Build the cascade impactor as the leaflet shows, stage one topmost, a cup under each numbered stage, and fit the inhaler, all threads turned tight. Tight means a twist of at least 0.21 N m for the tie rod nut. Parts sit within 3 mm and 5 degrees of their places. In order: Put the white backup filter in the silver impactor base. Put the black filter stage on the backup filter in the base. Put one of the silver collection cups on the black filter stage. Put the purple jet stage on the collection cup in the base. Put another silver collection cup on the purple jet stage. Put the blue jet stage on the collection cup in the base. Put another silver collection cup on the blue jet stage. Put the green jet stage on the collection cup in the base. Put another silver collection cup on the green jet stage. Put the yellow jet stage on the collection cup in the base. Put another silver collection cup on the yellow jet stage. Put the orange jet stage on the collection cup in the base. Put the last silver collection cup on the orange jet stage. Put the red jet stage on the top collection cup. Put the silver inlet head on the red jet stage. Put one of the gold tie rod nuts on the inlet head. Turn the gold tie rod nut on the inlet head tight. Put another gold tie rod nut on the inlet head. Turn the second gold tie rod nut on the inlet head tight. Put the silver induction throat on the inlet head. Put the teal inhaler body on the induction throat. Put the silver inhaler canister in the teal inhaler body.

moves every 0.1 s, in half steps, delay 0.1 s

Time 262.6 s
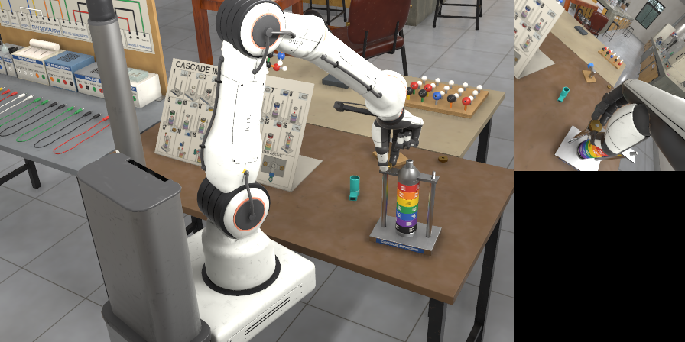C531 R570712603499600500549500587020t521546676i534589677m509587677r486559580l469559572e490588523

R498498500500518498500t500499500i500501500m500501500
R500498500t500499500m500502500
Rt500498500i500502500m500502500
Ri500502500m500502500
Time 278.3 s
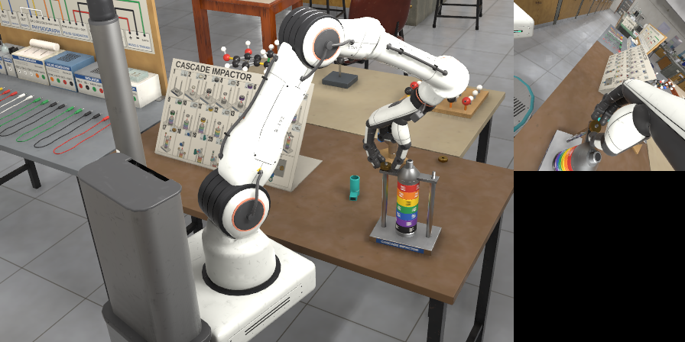C531 R571712604501600501415501552025t521544677i534590679m509590678r486557594l470556584e521603541

R500500496498518502500t501507498i499496499m500499499r500500496l500500496
R498500498500564502500t501509497i499494498m500496498l501501496
R498496496500586500500m500497499r500500496l501501496
R498496496502590500500t502508498i499493498m500496499r500500496l501501497
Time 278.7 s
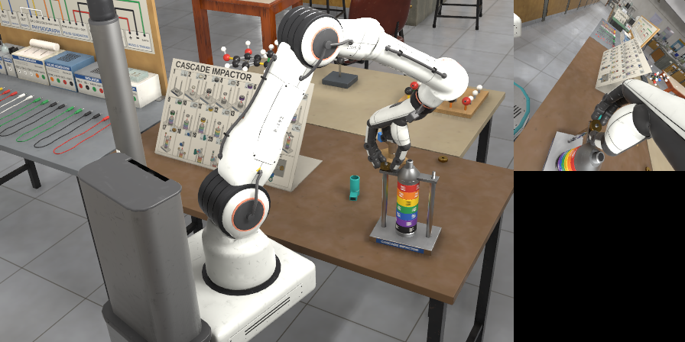C531 R571713603500600499440501580021t519546675i534589678m509589677r486557590l470557580e516599536

R496496498502592498500r500501496l501501497
R496496498502590498500t504509498r500501496l500501497
R498496498502588496500r500501496l500501497
R498496498502586496500
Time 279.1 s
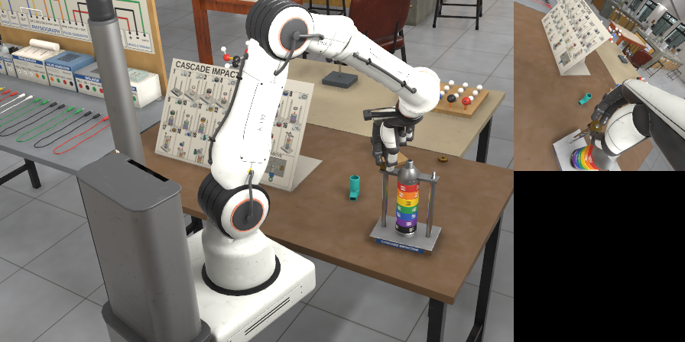C531 R570712603499600499504501600020t520546676i534588678m509588677r486558585l470558576e500591528

R498496498502574496500r500501496l500501497
R496496498502558496500
R494498500500546496500t504505499i499496499m500499500
R496498500500532498500t502501500i500499500r500500501l500499501
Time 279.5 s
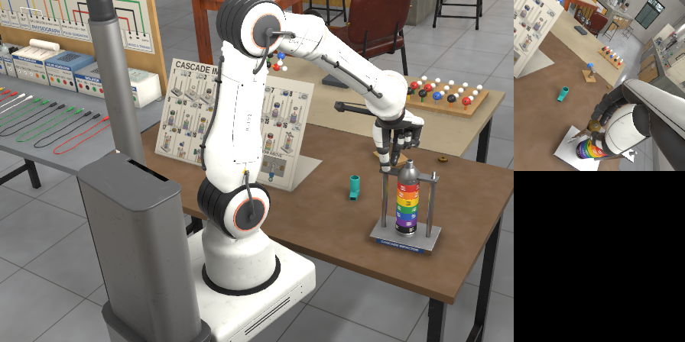C531 R570712603500600500552500586020t519546676i534588678m509587677r486559581l469559573e490588523

R498498500500516498500t501499500i500501500m500501500r500499502l500499502
R500498500500506498500t499499500i500502500m500502500
Rt499498500i500502500m500503500r500500501
Ri500502500
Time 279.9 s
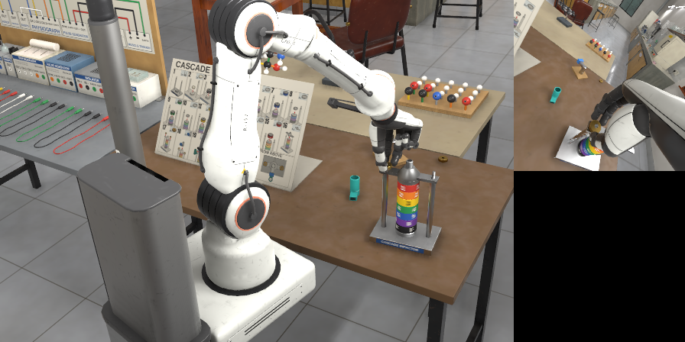C531 R570712603500600501556499583024t519544676i534590678m509589677r486558583l469558575e488588523

hold
R498500498500494500500
R498500498500478500500
R500498498500460500500t501499500i500501500m500501500r500499503l501500502
